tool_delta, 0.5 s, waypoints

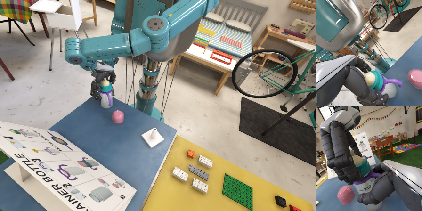R -168 544 556, 53 48 -70, -79 -4 -62, 51, tips 16 11 125, 22 76 125, 5 77 125. L -162 476 560, 1 100 0, -51 0 -86, 65, tips 15 -6 124, 21 -86 125, 4 -86 126. Base. Camera 613, 13 71 70, 98 -19 0

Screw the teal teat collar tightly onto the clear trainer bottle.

R495500501500499499485t496537492i498477494m500486496 L501500500500500385498t500498500i500500500m500500500
